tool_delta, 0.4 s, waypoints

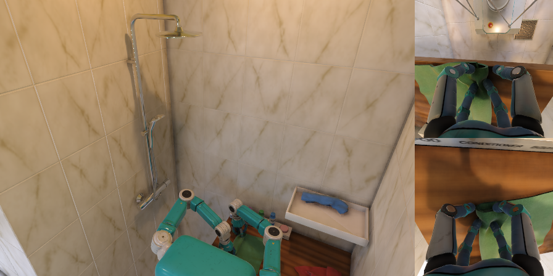R 199 1336 1148, 15 99 -7, 28 -12 -95, 42, tips 0 -29 123, 29 0 123, 0 26 127, -14 0 125. L 115 1337 973, 17 98 -8, -95 14 -28, 41, tips 0 30 123, 30 0 123, 0 -25 127, -7 0 123. Base. Camera 1357, 0 49 87, 100 0 0

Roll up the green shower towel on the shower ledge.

R500499502501500500484t500500500i500500500m500491500r509500497 L500501501498500500485t500500500i500500500m500507499r501500500
